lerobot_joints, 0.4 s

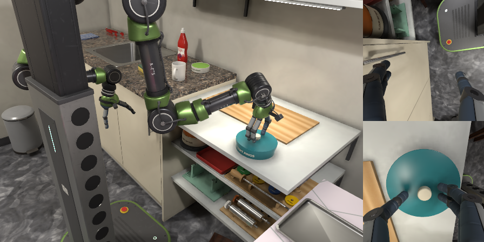R joints 39 1 112 22 -81 148, 432 -459 923, -3 2 -100, -100 8 4, 59, tips 0 -39 145, 12 36 147, -12 36 147. L joints -17 -40 127 0 -107 0, 214 179 825, 34 -10 -94, -89 28 -35, 126, tips 0 75 145, 12 -74 147, -12 -74 147. Torso joints 683. Base. Camera -460 -886 1526, 63 59 -50, 70 -72 2
{"right_j1.pos": 39.4, "right_j2.pos": 0.8, "right_j3.pos": 112.1, "right_j4.pos": 21.6, "right_j5.pos": -81.4, "right_j6.pos": 148.1, "right_grip.pos": 46, "right_thumb_x.pos": 0.0, "right_thumb_y.pos": -39.5, "right_thumb_z.pos": 145.4, "right_index_x.pos": 11.5, "right_index_y.pos": 35.9, "right_index_z.pos": 146.8, "right_middle_x.pos": -11.5, "right_middle_y.pos": 36.3, "right_middle_z.pos": 147.2, "left_j1.pos": -17.4, "left_j2.pos": -40.2, "left_j3.pos": 127.4, "left_j4.pos": 0.0, "left_j5.pos": -106.5, "left_j6.pos": 0.3, "left_grip.pos": 100, "left_thumb_x.pos": 0.0, "left_thumb_y.pos": 75.2, "left_thumb_z.pos": 145.4, "left_index_x.pos": 11.5, "left_index_y.pos": -74.1, "left_index_z.pos": 146.5, "left_middle_x.pos": -11.5, "left_middle_y.pos": -74.1, "left_middle_z.pos": 146.5, "t1.pos": 682.7, "forward.pos": 0.0, "left.pos": 0.0, "turn_left.pos": 0.0}

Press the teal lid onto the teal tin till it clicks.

{"right_j1.pos": 39.4, "right_j2.pos": 4.8, "right_j3.pos": 119.5, "right_j4.pos": 21.4, "right_j5.pos": -92.0, "right_j6.pos": 152.3, "right_grip.pos": 51, "right_thumb_x.pos": 0.0, "right_thumb_y.pos": -41.6, "right_thumb_z.pos": 146.1, "right_index_x.pos": 11.5, "right_index_y.pos": 39.9, "right_index_z.pos": 146.9, "right_middle_x.pos": -11.5, "right_middle_y.pos": 40.4, "right_middle_z.pos": 147.2, "left_j1.pos": -17.4, "left_j2.pos": -40.2, "left_j3.pos": 127.4, "left_j4.pos": 0.0, "left_j5.pos": -106.5, "left_j6.pos": 0.3, "left_grip.pos": 100, "left_thumb_x.pos": 0.0, "left_thumb_y.pos": 75.2, "left_thumb_z.pos": 145.4, "left_index_x.pos": 11.5, "left_index_y.pos": -74.1, "left_index_z.pos": 146.5, "left_middle_x.pos": -11.5, "left_middle_y.pos": -74.1, "left_middle_z.pos": 146.5, "t1.pos": 682.7, "forward.pos": 0.1, "left.pos": 0.0, "turn_left.pos": 0.0}
